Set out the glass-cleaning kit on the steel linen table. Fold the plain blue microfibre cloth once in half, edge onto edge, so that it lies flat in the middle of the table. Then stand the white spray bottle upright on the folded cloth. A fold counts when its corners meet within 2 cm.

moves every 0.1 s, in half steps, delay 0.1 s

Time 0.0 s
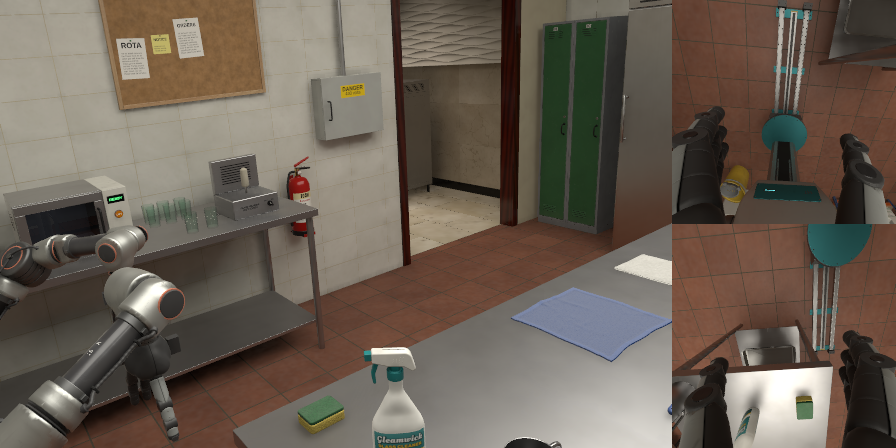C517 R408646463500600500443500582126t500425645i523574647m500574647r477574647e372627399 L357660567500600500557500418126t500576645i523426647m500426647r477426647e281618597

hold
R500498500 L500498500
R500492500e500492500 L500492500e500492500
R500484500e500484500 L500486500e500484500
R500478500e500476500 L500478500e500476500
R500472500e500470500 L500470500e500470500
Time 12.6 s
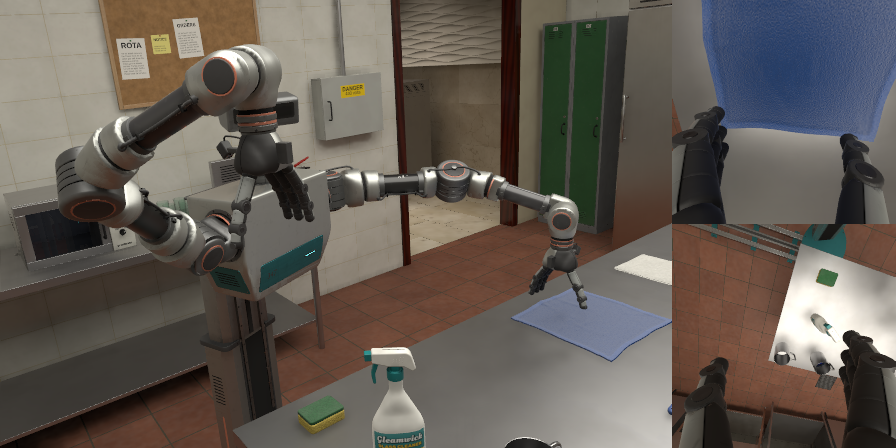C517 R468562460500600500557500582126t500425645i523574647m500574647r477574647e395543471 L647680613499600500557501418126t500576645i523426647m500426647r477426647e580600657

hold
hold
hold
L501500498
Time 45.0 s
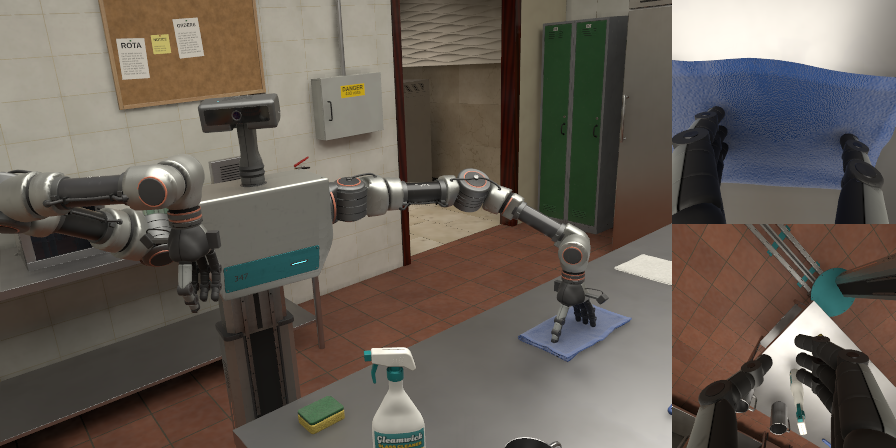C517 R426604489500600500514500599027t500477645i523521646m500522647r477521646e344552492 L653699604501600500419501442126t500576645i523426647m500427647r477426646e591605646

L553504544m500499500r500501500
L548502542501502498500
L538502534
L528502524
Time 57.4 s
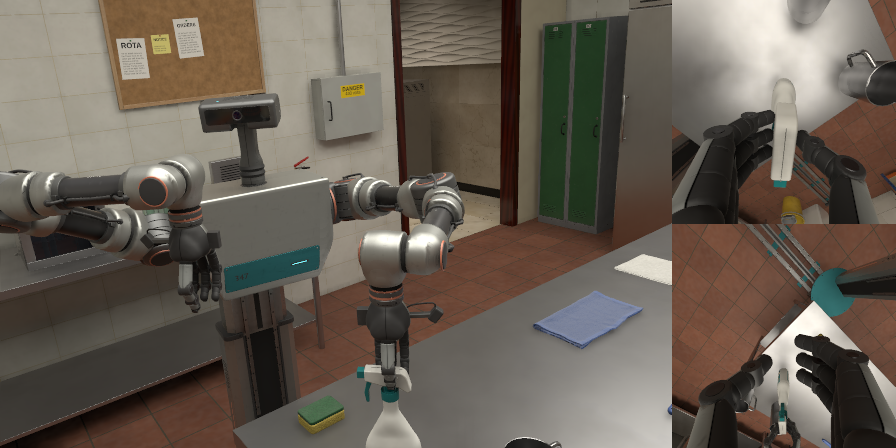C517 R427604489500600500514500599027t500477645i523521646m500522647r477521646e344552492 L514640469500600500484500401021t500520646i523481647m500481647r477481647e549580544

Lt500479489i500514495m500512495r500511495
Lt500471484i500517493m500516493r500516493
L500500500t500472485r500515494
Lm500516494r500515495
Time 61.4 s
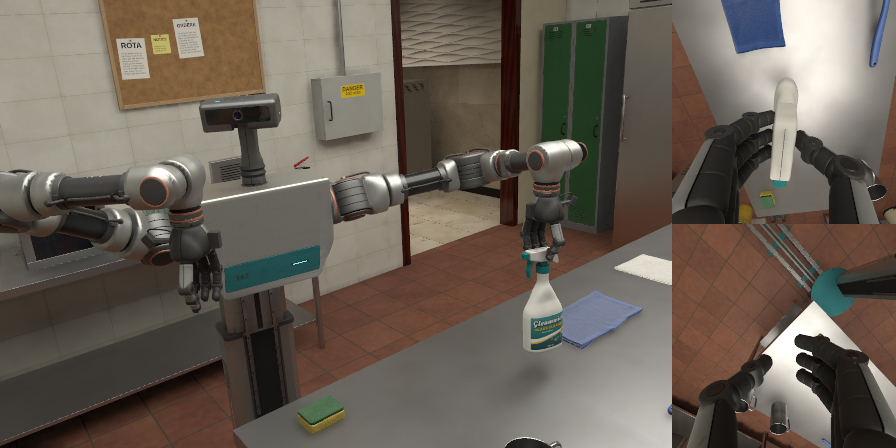C517 R427604489500600500514500599027t500477645i523521646m500522647r477521646e344552492 L621626571500600500536500407018t500518644i523483647m500482646r477482646e591589646

L577494573501490498500
L578494571501488498500
L576494570501488498500
L576494570501490498500
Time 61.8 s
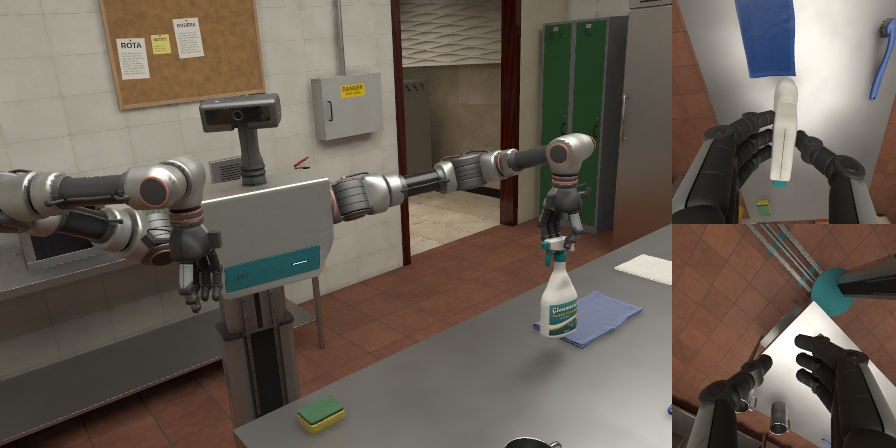C517 R427604489500600500514500599027t500477645i523521646m500522647r477521646e344552492 L638627587499600500544500410018t500518644i523483647m500482646r477482646e590591651

L576492570501490498500
Re500500500 L576492570501488498500e502486492
L572494565502488496500e501480485
L567494561502492496500
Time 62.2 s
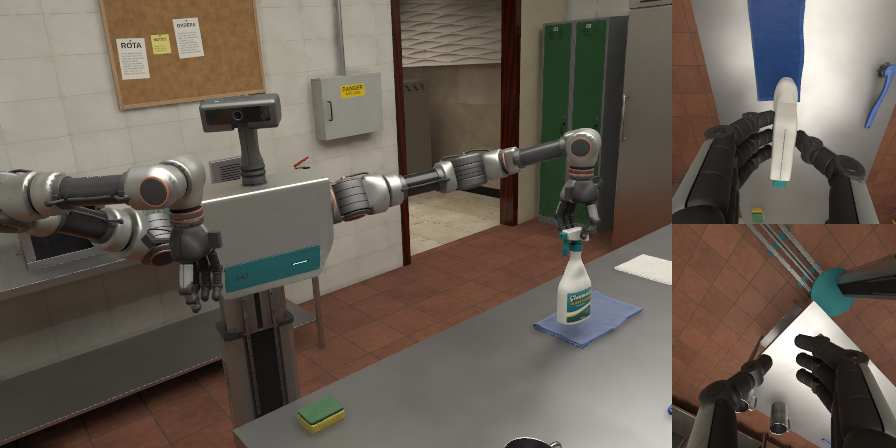C517 R427604489500600500514500599027t500477645i523521646m500522647r477521646e344552492 L655627603499600500552500414018t500518644i523483647m500482646r477482646e590590651

L556498552501494498500
L548502542501496498500
L541502533502496496500
L533500527
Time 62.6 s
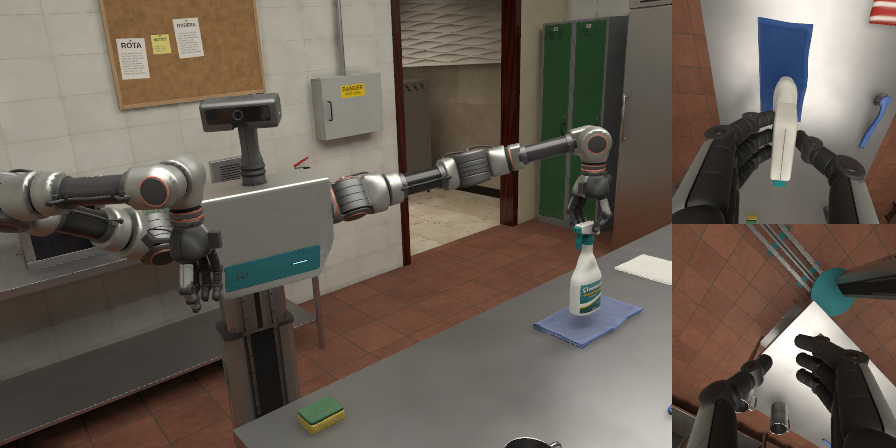C517 R427604489500600500514500599027t500477645i523521646m500522647r477521646e344552492 L667628616499600500556501417018t500518644i523483647m500482646r477482646e592587644

L519496515
hold
hold
hold
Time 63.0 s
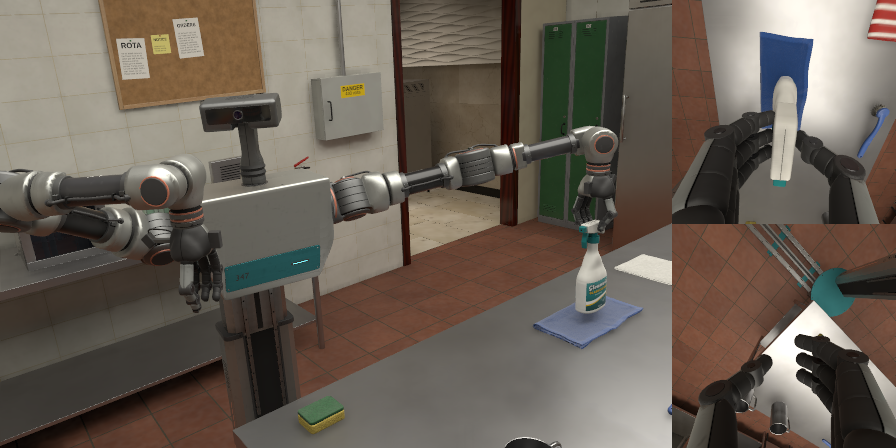C517 R427604489500600500514500599027t500477645i523521646m500522647r477521646e344552492 L673629621500600500557500418018t500518644i523483647m500482646r477482646e593585639

hold
hold
hold
L496492498
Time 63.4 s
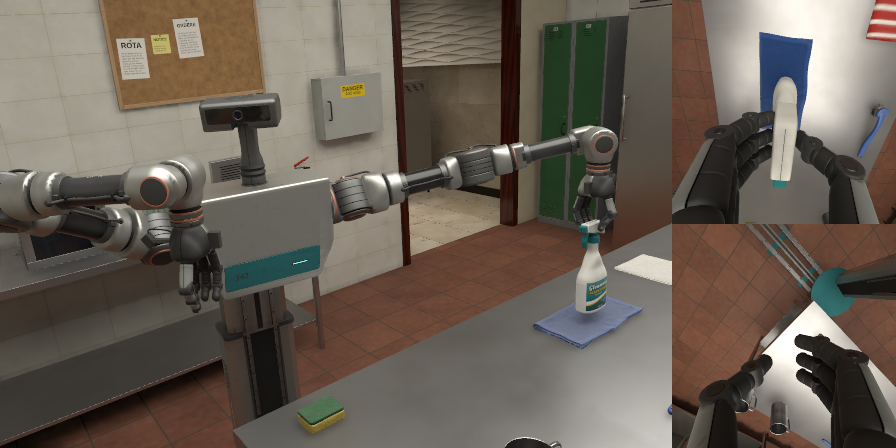C517 R427604489500600500514500599027t500477645i523521646m500522647r477521646e344552492 L672629620500600501557500418018t500518644i523483647m500482646r477482646e593585639

hold
hold
hold
L496512498
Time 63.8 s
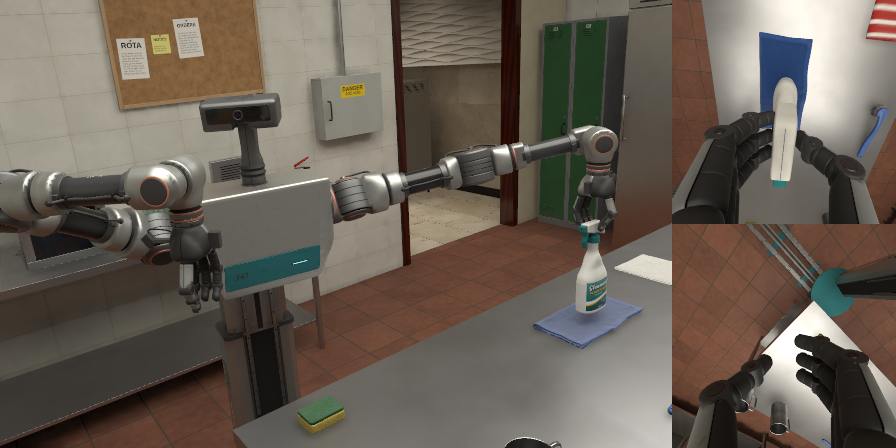C517 R427604489500600500514500599027t500477645i523521646m500522647r477521646e344552492 L672629620500600501557500418018t500518644i523483647m500482646r477482646e592585639

L498530499
L497532501
L497524501
L497514501
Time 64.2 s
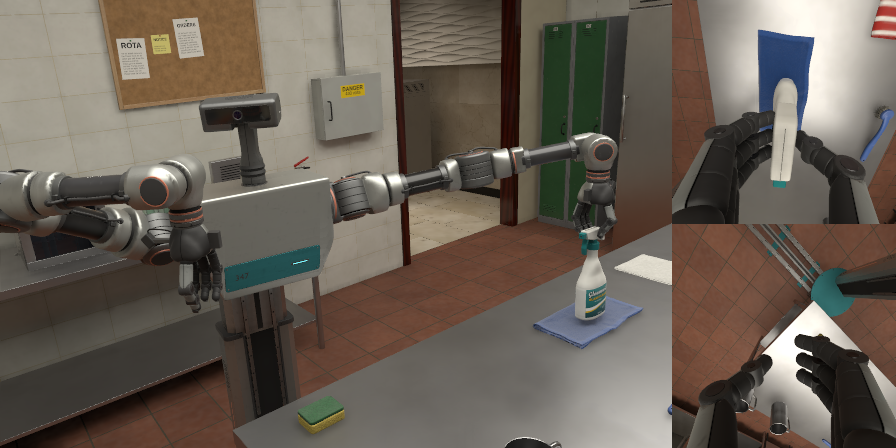C517 R427604489500600500514500599027t500477645i523521646m500522647r477521646e344552492 L672635620500600501557501418018t500518644i523483647m500482646r477482646e592588641

L497508501
hold
hold
L498498499
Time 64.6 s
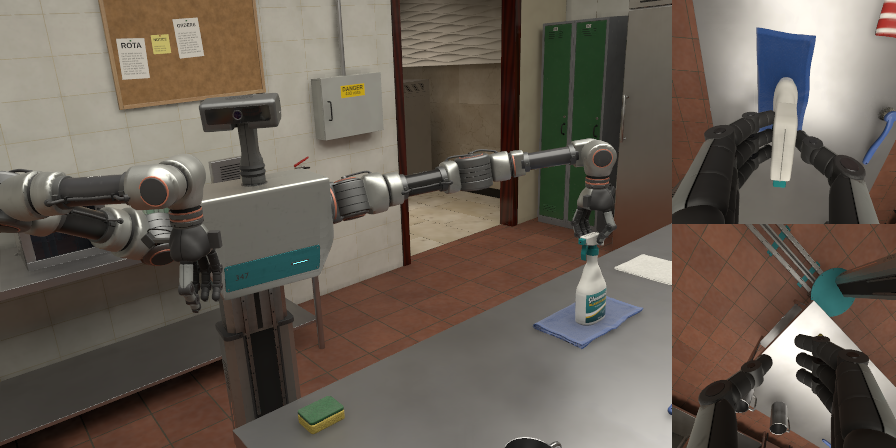C517 R427604489500600500514500599027t500477645i523521646m500522647r477521646e344552492 L672638620500600501557500418018t500518644i523483647m500482646r477482646e592589642

hold
hold
L498498499t500480491i500512496m500513495r500513495
Lt500493498i500504499m500504499r500505499
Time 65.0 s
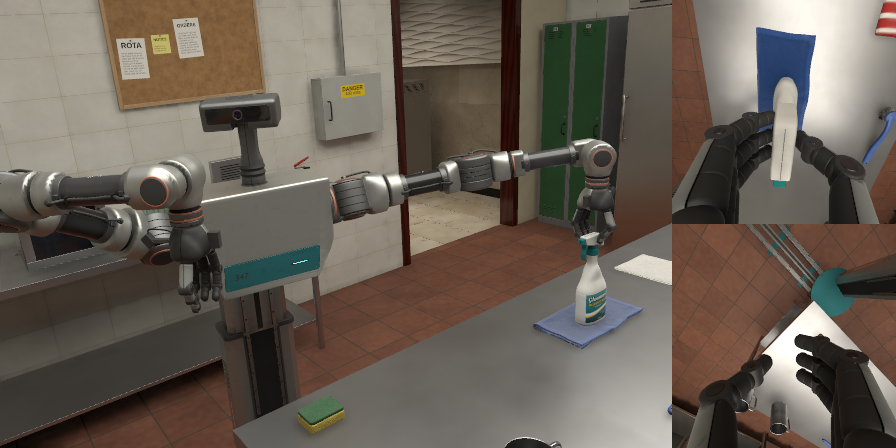C517 R427604489500600500514500599027t500477645i523521646m500522647r477521646e344552492 L672638620500600501557500418018t500518644i523483647m500482646r477482646e592589642

Lt500501500i500499500m500499500r500499500
Lt500501500i500499500
Lt500501500i500498500m500498500r500498500
Lt500502500i500498500m500498500r500498500
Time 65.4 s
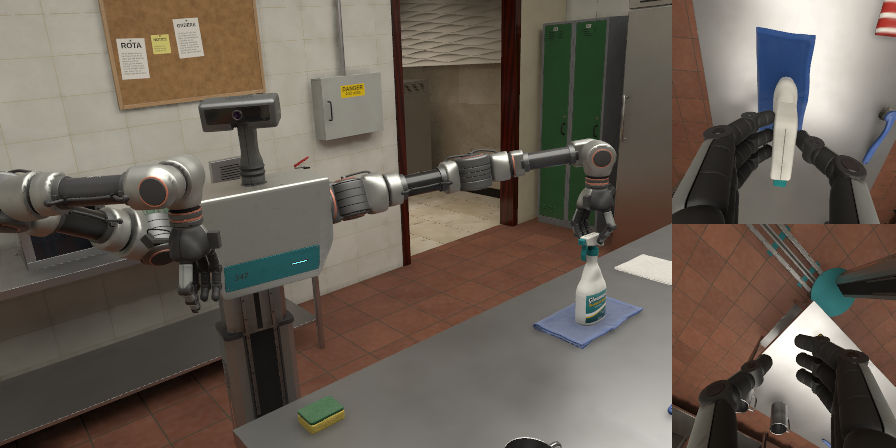C517 R427604489500600500514500599027t500477645i523521646m500522647r477521646e344552492 L672638620500600501557500418022t500520645i523481647m500481647r477481647e592589642

L499498502t500505500i500494500m500494500r500494500
L499494502t500513500i500489500m500489500r500489500
L496476498499500497500t500516500i500485500m500485500r500485500
L493456496t500515500i500486500m500487500r500487500
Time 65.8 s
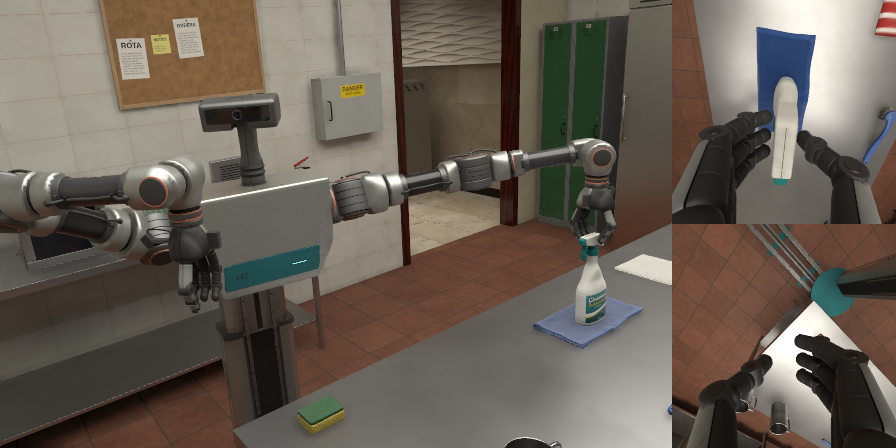C517 R427604489500600500514500599027t500477645i523521646m500522647r477521646e344552492 L672638620500600500557500418031t500525645i523476647m500476647r477476647e592589642

L491444495500500496500
L485442494499500493500t500505500
L466446496499500488500
L447456497500500484500m500499500
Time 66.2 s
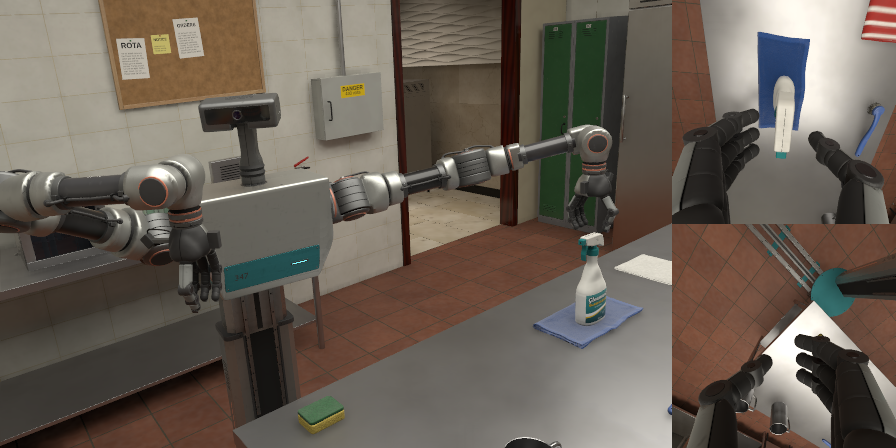C517 R427604489500600500514500599027t500477645i523521646m500522647r477521646e344552492 L670626619504600500557497418057t500538645i523463647m500464647r477463647e591587646

L432470500500500482500
L423480500500500482500
L423484500499500481500e471556559
L433488498499500486500e476552541
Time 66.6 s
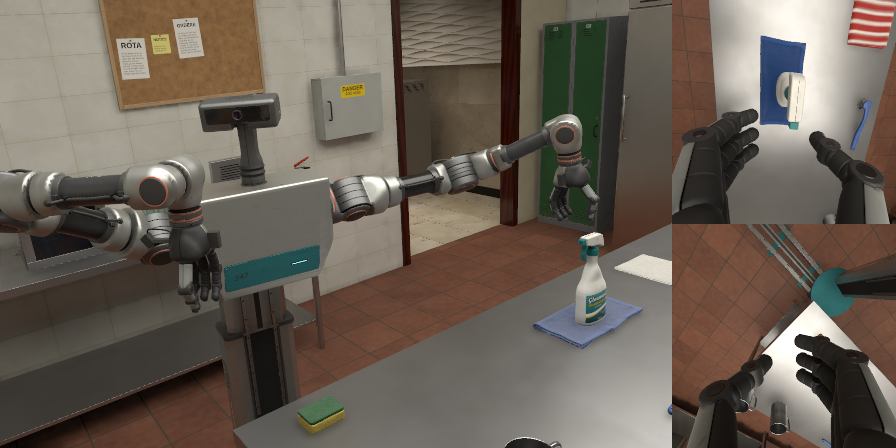C517 R427604489500600500514500599027t500477645i523521646m500522647r477521646e344552492 L656619618519598500556490418058t500539645i523462647m500463647r477463647e585597663

L460494499499500493500e486530522
hold
hold
hold
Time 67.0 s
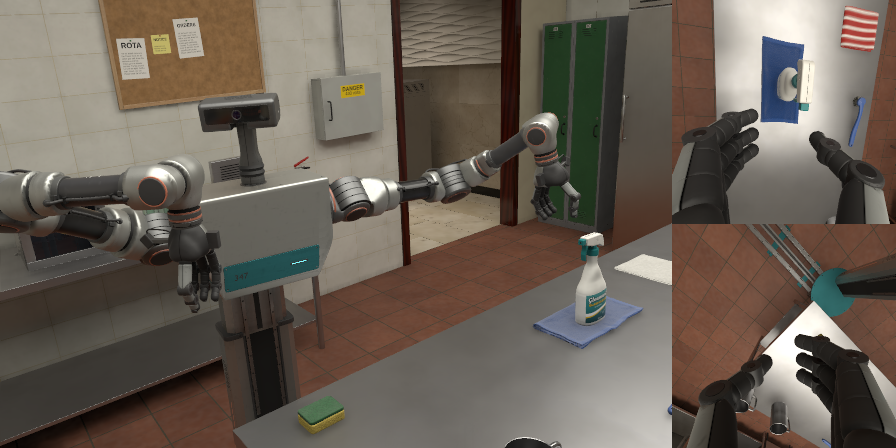C517 R426604489500600500514500599027t500477645i523521646m500522647r477521646e344552492 L647617618527596500555484418058t500539645i523462647m500463647r477463647e582604669

hold
L498500499
hold
hold
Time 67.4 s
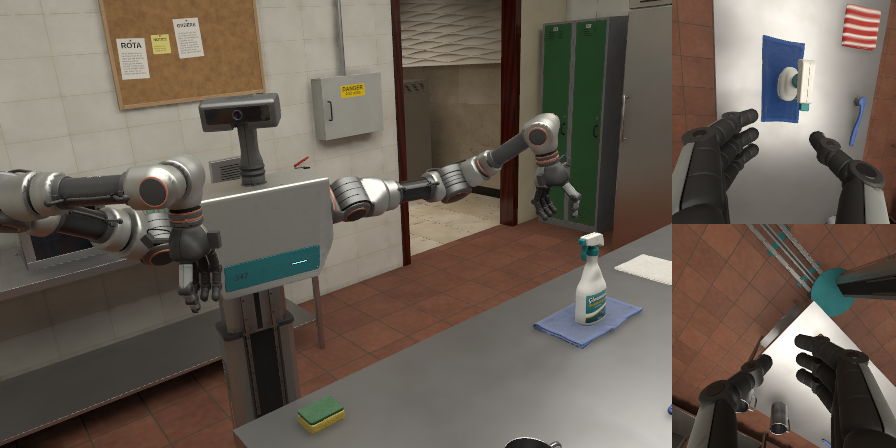C517 R427604489500600500514500599027t500477645i523521646m500522647r477521646e344552492 L647617618526597500555485418058t500539645i523462647m500463647r477463647e582604669

hold
hold
hold
hold
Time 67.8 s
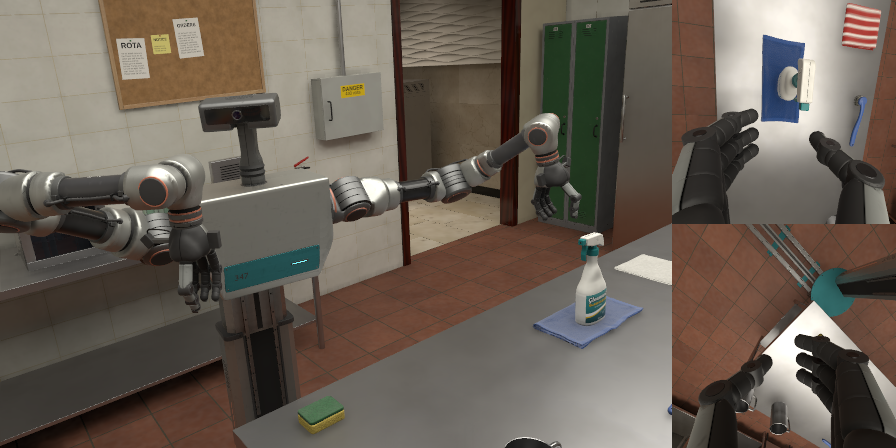C517 R427604489500600500514500599027t500477645i523521646m500522647r477521646e344552492 L647617618526597500555485418058t500539645i523462647m500463647r477463647e582604669

hold
hold
hold
hold
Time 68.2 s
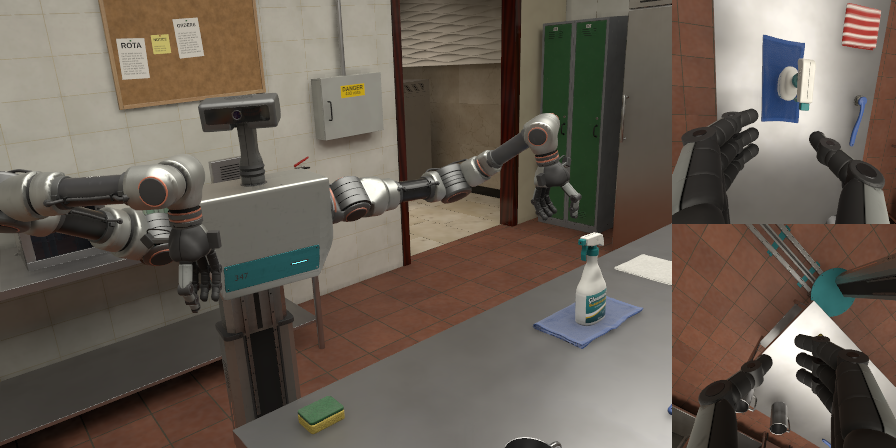C517 R426604489500600500514500599027t500477645i523521646m500522647r477521646e344552492 L647617618526597500555485418058t500539645i523462647m500463647r477463647e582604669

hold
hold
hold
hold
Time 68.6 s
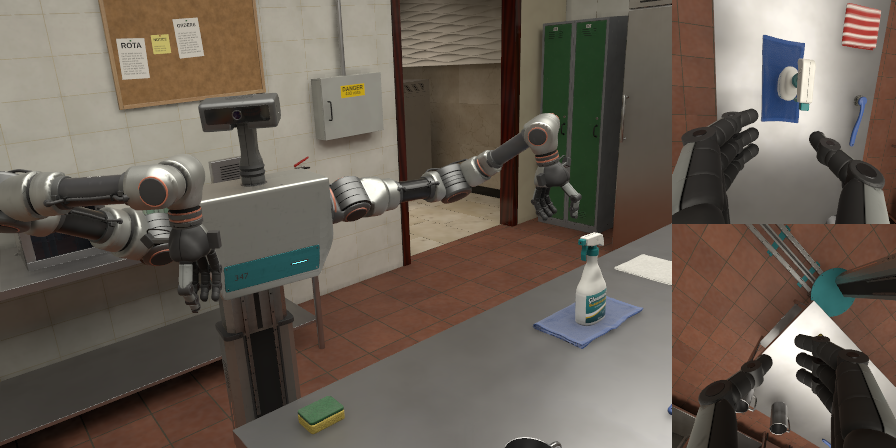C517 R427604489500600500514500599027t500477645i523521646m500522647r477521646e344552492 L647617618526597500555485418058t500539645i523462647m500463647r477463647e582604669

done
